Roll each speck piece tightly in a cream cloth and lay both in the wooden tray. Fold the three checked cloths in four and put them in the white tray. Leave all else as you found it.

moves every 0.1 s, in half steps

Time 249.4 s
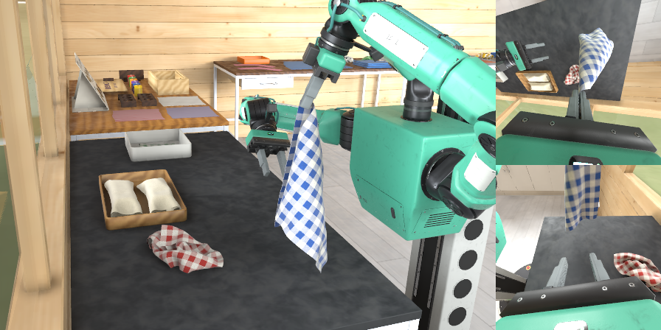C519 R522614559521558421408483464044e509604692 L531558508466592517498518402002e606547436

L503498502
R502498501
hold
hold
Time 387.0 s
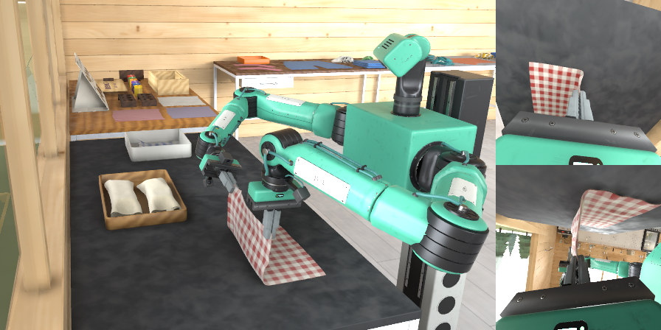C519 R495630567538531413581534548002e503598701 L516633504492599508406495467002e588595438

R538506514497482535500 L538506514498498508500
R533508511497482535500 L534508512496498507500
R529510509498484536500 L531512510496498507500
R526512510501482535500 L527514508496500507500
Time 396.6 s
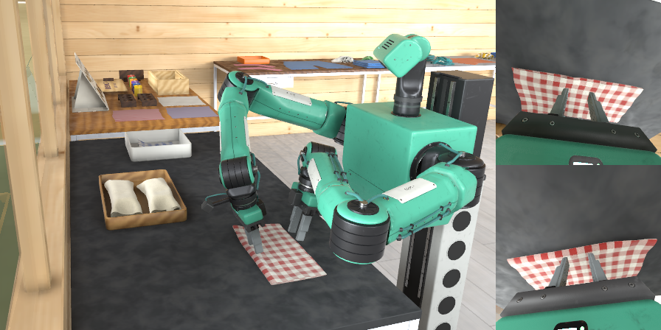C519 R509658538524597508466500594039e495573621 L535654547477597492533500406039e556605460

R501518498
R501514498500500500500
R502508501
R502504501
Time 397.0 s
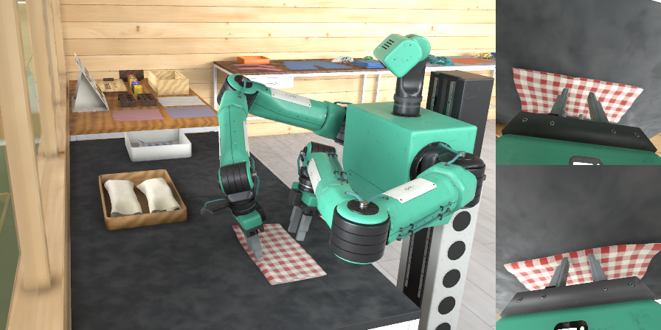C519 R509660537524597508466500594039e495574620 L535654547477597492533500406039e556604460

R502504501500500500492
hold
hold
hold
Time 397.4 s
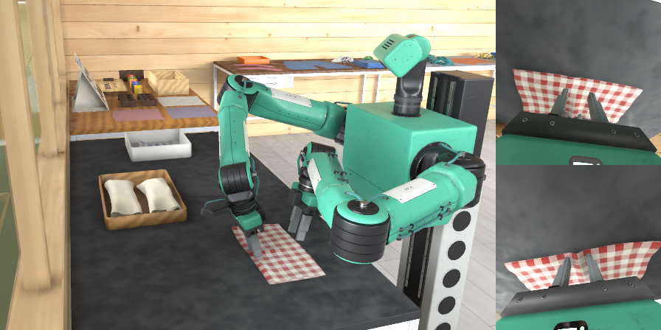C519 R509660537524597508466500594031e495574620 L535654547477597492533500406039e556605460

R501504503500500500494 L502498501
hold
R503504504500500500493
hold
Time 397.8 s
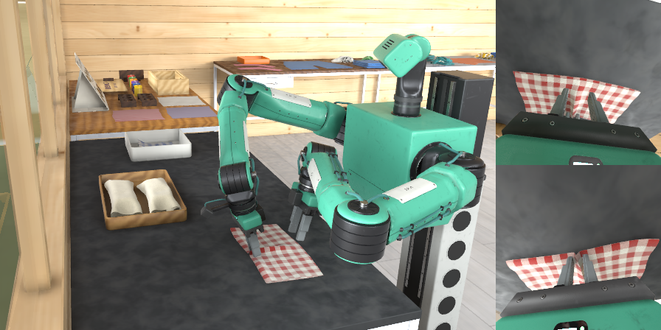C519 R509660537524597508467500594018e495574620 L535654547477597492533500406039e556605460

hold
R502504501500500500493
hold
R503504502501500498496
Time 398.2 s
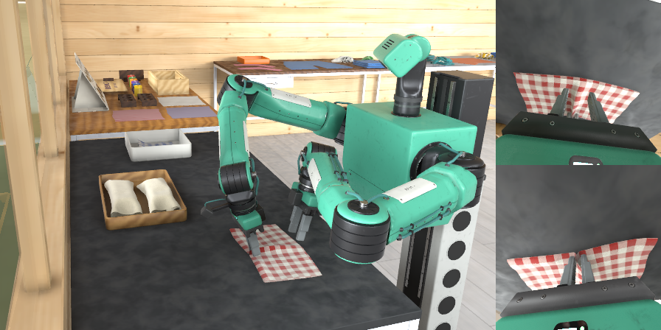C519 R509660537524597508467500594011e495574620 L535654547477597492533500406039e556605460

hold
R503504502500500500503
hold
R503504504500500500495
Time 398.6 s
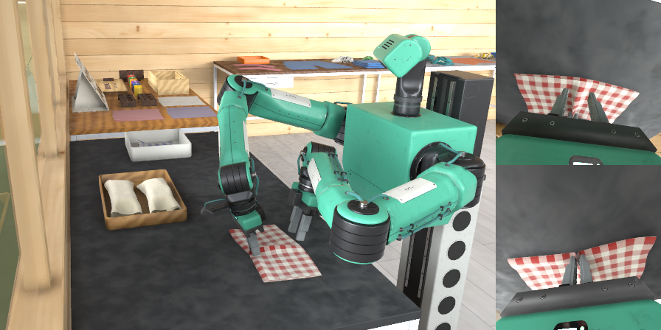C519 R509660537524597508467500594007e495575620 L535654547477597492533500406039e556605460

hold
hold
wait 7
R501504503
R499502502501498498500 L498498499
